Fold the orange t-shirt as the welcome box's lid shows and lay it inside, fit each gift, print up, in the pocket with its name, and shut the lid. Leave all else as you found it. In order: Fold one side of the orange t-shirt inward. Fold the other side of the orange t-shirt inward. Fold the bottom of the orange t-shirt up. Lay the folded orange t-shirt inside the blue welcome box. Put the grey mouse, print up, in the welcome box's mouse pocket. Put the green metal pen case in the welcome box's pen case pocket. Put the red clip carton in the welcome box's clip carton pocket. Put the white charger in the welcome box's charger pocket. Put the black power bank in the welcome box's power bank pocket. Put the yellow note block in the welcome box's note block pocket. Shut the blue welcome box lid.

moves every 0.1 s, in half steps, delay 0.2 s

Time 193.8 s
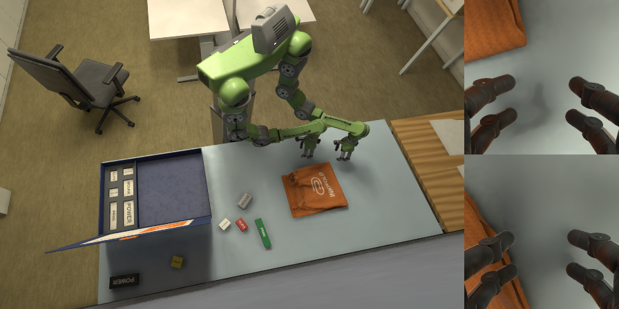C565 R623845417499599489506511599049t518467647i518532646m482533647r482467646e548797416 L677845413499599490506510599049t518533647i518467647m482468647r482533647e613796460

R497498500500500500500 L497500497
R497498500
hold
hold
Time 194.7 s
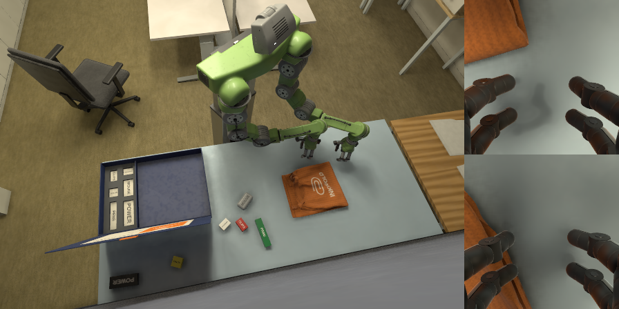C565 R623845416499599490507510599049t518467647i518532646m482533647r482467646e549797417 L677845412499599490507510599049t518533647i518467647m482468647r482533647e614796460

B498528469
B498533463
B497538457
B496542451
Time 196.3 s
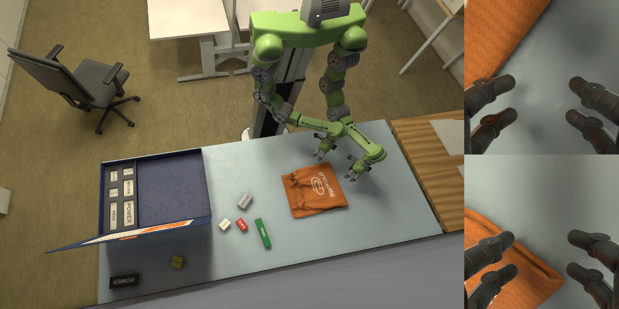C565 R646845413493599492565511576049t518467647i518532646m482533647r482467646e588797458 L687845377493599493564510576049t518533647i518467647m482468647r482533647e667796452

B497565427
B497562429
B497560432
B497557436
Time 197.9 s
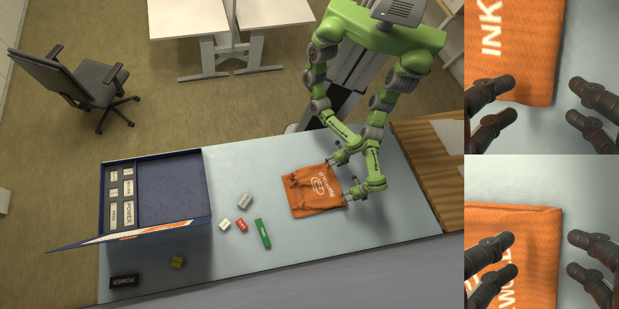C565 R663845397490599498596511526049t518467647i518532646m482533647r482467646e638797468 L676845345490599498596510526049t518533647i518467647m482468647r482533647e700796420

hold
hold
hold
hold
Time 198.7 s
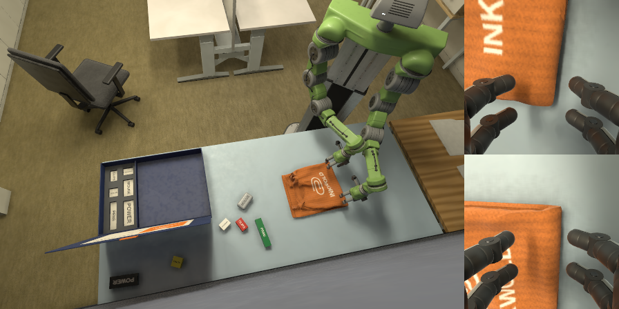C565 R663845397490599498596511526049t518467647i518532646m482533647r482467646e638797468 L676846344490599498596511526049t518533647i518467647m482468647r482533647e701796420

R499518504 L497518507500502497500
R499522504501502498500 L498518506
R500522503500504497500 L497520507500502500500
R500522503 L496520505500504497500
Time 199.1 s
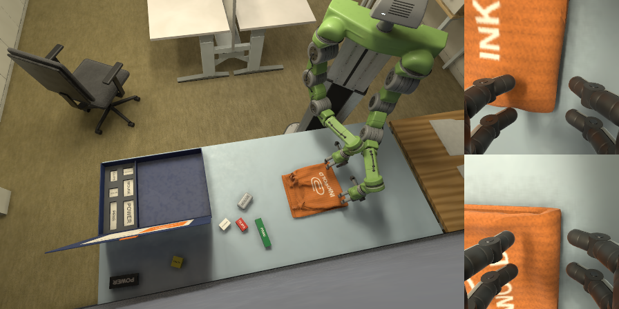C565 R663849397491600498596509525049t518467647i518532646m482533647r482467646e638798468 L675849345491600498597509525049t518533647i518467647m482468647r482533647e700797421

R500520503 L497520503
R499522504 L497522503
R499522502498502499500 L499522504
R500522503 L499520504
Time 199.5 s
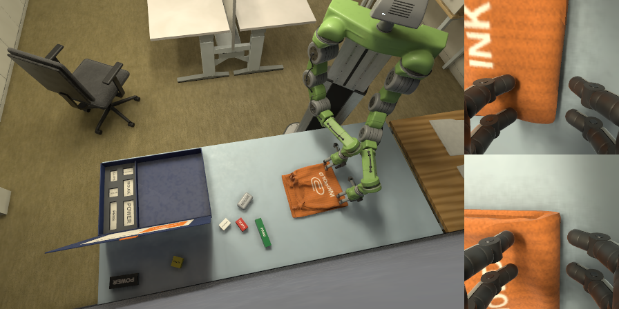C565 R663854397492600498597508523049t518467647i518532646m482533647r482467646e637800469 L675854346493600498597508523049t518533647i518467647m482468647r482533647e700798421

R500518503 L500518503
R499516504 L499516502
R499512502 L499514502
R499510502 L500512503m500499500
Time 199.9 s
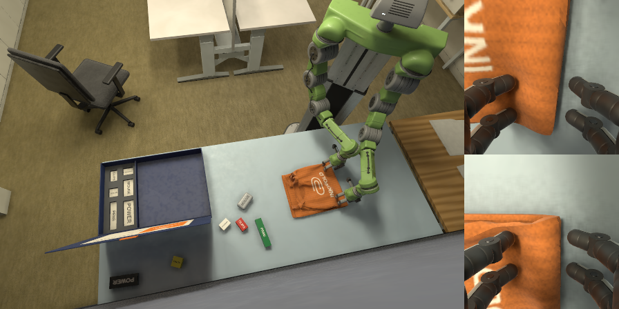C565 R663858397492600498597508522049t518467647i518532646m482533647r482467646e637801469 L675858346492600498597508523050t518533647i518467647m482468647r482533647e700799421

Rt500499500
hold
Li500499501
Rr500499500
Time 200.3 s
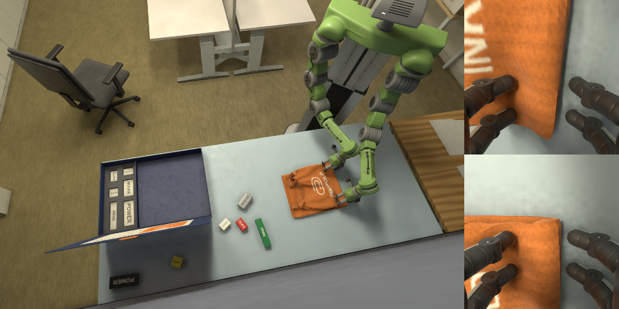C565 R663859397492600498597509522049t518467646i518532646m482533647r482468646e637801469 L675859346491600498597509523049t518533647i518467646m482468647r482533647e700799421

Rr500499501 Lm500498500
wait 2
Rr500498501 L500506503499500502500i500498501
R497504503502498501500t500502500i500499500m500498500r500501500 L500506503499500504500t500498500i500501501m500501500r500498500
R496504502t500504500i500493500m500493499r500507499 L500506503499500504500t500496499i500505500m500505500r500494499
R494504501t500511498i500484497m500484496r500516496 L497504503t500498500i500501501m500501501r500498500
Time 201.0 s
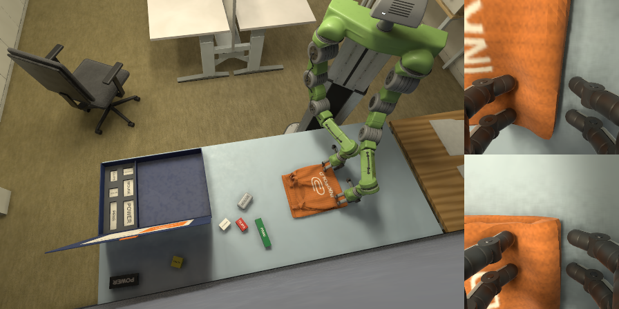C565 R663859397491600498597509522049t518468646i518532646m482532647r482468647e637801469 L675859346489599497597511522049t518533647i518468646m482467646r482533647e701799422

R494504501t500519495i500473492m500473492r500528492 L496504502t500496500i500504500m500504500r500496500
R495502503t500521494i500473490m500472490r500530490 L496504502t500490498i500513497m500513497r500488497
R495502503t500514496i500484495m500484495r500518494 L496504502t500497500i500503501m500503500r500497500
R493502502t500506499i500494499m500493499r500509498 L496504502t500493498i500510498m500510498r500491498
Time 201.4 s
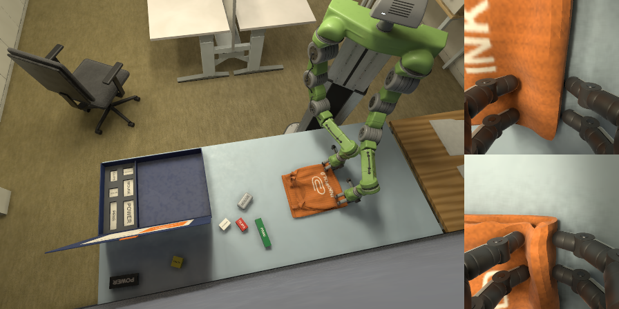C565 R662859397491600498597510523017t518481644i518513642m482513642r482485642e637801469 L674859345487599497597513522041t518528647i518471646m482472646r482528646e701799422

Rt500501501i500500502m500498501r500504500 Lt500486496i500521494m500521494r500481494
R493504502t500496502i500507504m500506503r500496503 L496504502t500478492i500530488m500530488r500471488
R492504501t500493503i500512505m500511504r500490504 L496502502i500525491m500523490r500477491
R492504501t500495503m500508504r500491504 L493502502t500492498i500513497m500513496r500486496
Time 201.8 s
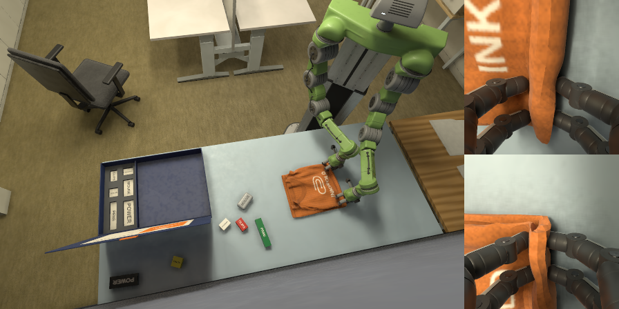C565 R661859397491600498597509523011t518484644i518512643m482513643r482487643e637801469 L673859345488599497597512522008t518512642i518488641m482489642r482512642e700799421

R492504501t500496503i500506502m500505502r500492503 Lt500496500i500507499m500507498r500492498
R490504502t500499502i500500501m500499501r500497502 L495502503t500497500i500506499m500506499r500493498
R490504502t500502499i500494498m500494498r500503499 L493504502t500496500i500504500m500505499r500494499
R490506502t500509496i500483494m500483494r500514495 L492504501t500495499i500506499m500507498r500492498
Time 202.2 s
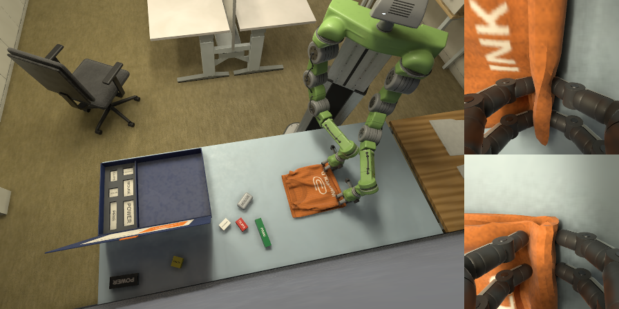C565 R660859396491600498597509523024t518481646i518521647m482521647r482482646e636801469 L672859345488599497597512522008t518513644i518489643m482489643r482512643e700799421

R490506502t500515494i500475489m500475489r500523490 L492504501t500491497i500511496m500512496r500487495
R493504502t500519492i500472486m500472486r500527487 L493504502t500488495i500514494m500515494r500483493
R493504502t500521489i500471483m500470482r500531481 L493504502t500485494i500519492m500520491r500479490
Rt500522489i500470482m500469481r500533481 L493504502t500482492i500523489m500524488r500474487
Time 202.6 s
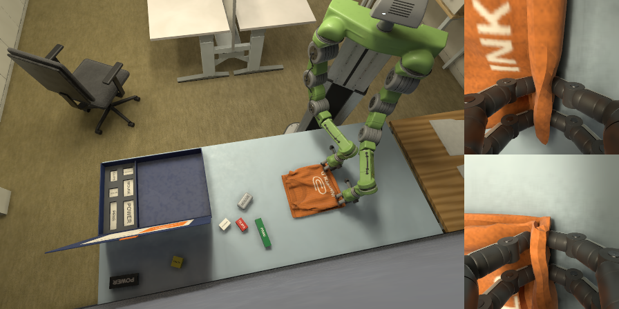C565 R659859396491600498597509523006t518488644i518510643m482510643r482489644e636801469 L671859345488599497597512522007t518512644i518490643m482490644r482512644e699799421

R493504502t500522488i500468481m500467480r500534479 L493504502t500477488i500530483m500531482r500468481
R493504502i500468480 L493506502m500530482
Rt501522488i500467480 Li500529483r500469482
Lt500480489i500528484m500528483r500470483
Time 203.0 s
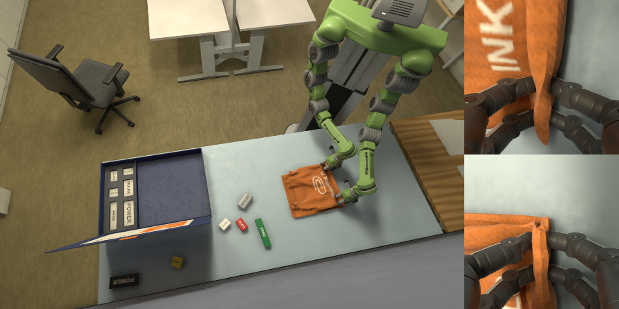C565 R658859396491600498597509523005t518489643i518510643m482510643r482490643e636801469 L670859345488599497597512522005t518511644i518490643m482491644r482511644e699799420

R495506503r500534479 Lt500477487i500532481m500532480r500466479
Rt500522488 Lt500476486i500533480m500533479r500465478
Ri500467479m500466479 Li500533479
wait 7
R495500503499500502500 L497500503
R495496503 L497496503499500502500
R493490502496500502500 L495492503
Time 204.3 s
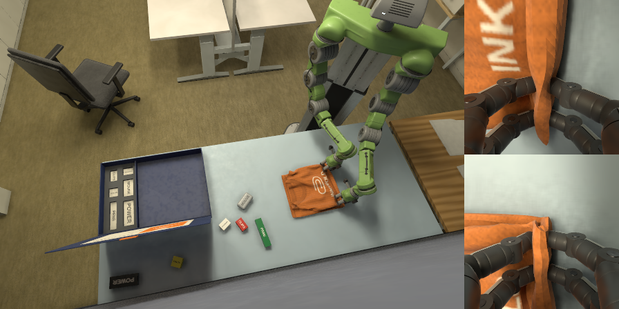C565 R658859396491600498597509523004t518489643i518510643m482510643r482490644e635801469 L670858344488599497597512522004t518510644i518490643m482491644r482511644e699798420

R493486502496500502500 L493486502496500502500
R493480502495500503500 L493480502495498503500r500465478
R492474504493500505500 L492474504493498505500
R490468502491500505500 L490468502493500505500
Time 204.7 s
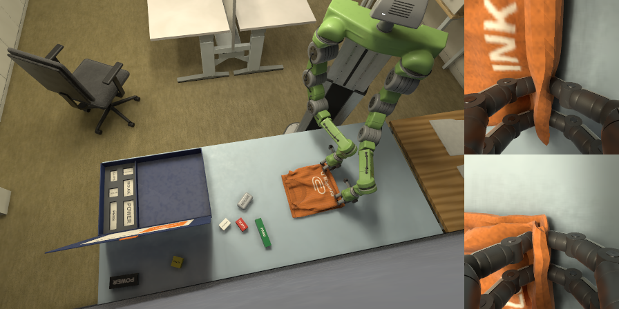C565 R657856396489599495597512523004t518490643i518510643m482510644r482490644e635801471 L669856344487599495596514522004t518510644i518490643m482491644r482511644e699799422

R489464501491500505500 L487462500492500507500
R484458500489500507500r500535478 L484458500491500508500
R482452501488500508500 L482452501490500510500
R479448501485500509500 L479448501490500510500m500533478
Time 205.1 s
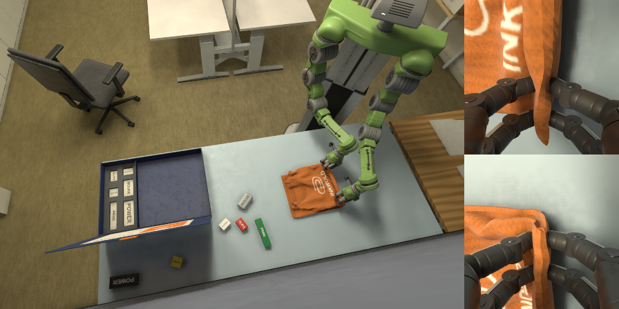C565 R654849395486598488596517522004t518489644i518510643m482510644r482490644e634801473 L666849344482598489596520522004t518510644i518490643m482491644r482511644e700799424

R476442501484500510500i500467479 L474440500490500510500i500534479
R472436500483498512500 L473436499487498510500
R470432499483498512500t500523487 L470432499486498511500
R468430498480500512500 L467430499484500513500
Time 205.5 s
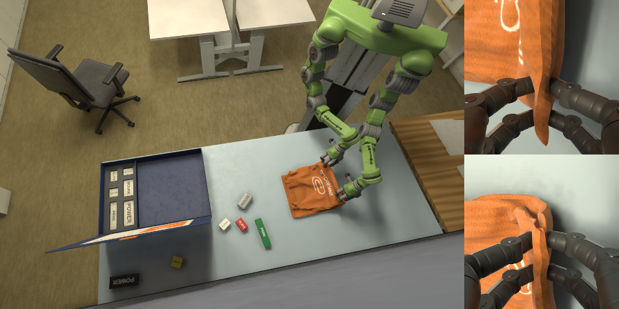C565 R649837395479595477595525520004t518489644i518509643m482510644r482490644e633801477 L661837343476595481594528520004t518510644i518489644m482491644r482511644e700798426

R466428498480500512500 L464426497484500513500
R463426498481500513500r500535477 L464426497484500513500
R463426498481500513500 L464426497486500514500
R466428498480500512500 L464430497486500514500
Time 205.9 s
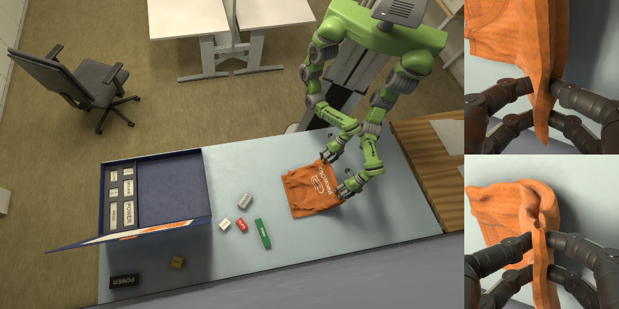C565 R642822394472589464592535516004t518489644i518509643m482510644r482490644e632800480 L654822342468590471591538517004t518510644i518489644m482491644r482511644e699796427

R466432498480500512500 L464432497484498513500e491496495
R466436498483500512500 L466434498486498511500e491498495
R467440499483498512500 L468438498486500511500e491494492
R470444499484500510500 L471444497488500511500i500535478e492492494
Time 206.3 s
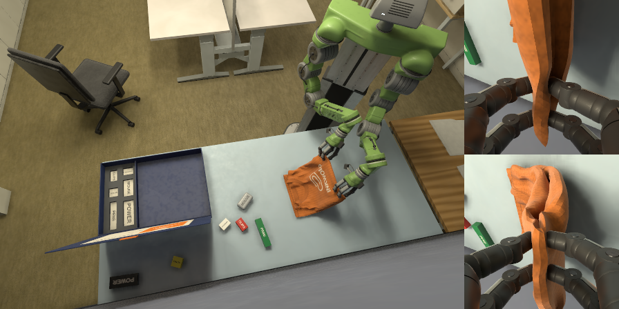C565 R634808392466581453589544512004t518489644i518509643m482510644r482490644e631799482 L646808341460583462587548514004t518510644i518489644m482491644r482510644e697795426

R473450499485500509500 L473450499490500510500e492494494
R476454498488500508500 L476454498491500508500m500534478e492494494
R479462501488500508500 L480462499491500508500e494496495
R483468502489500507500 L483468499492500507500e495496496
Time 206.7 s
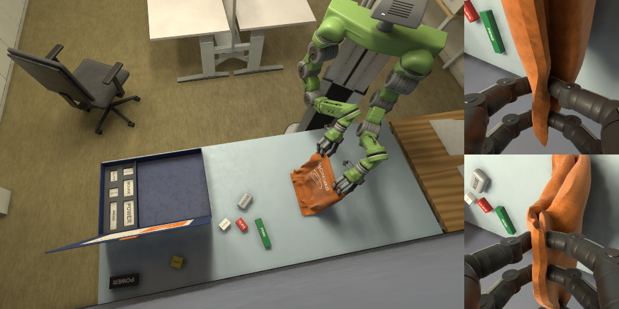C565 R628797391461574445586551507004t518489644i518509643m482510643r482490644e630798483 L641797340455577456584554510004t518509644i518489644m482491644r482510644e695793425

R486472501492500504500 L486472501493500505500t500477487m500534477e495498496
R489476501495500503500 L487476500495498503500i500535477e495498496
R490480502495500503500 L490482500495498503500e495498496
R493484502495500503500 L492486501r500466478e497498497
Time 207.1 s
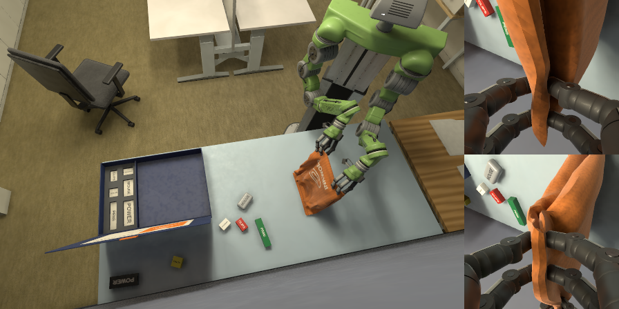C565 R625792391459570441584553505004t518489644i518509643m482510643r482489645e630798483 L638791339452574452582557508004t518509644i518489645m482490644r482510644e694792424

R493488502495500503500 L494488501496500502500e498498499
R496492502 L497492500e500500497
R499496504 Le501502498
L500498503
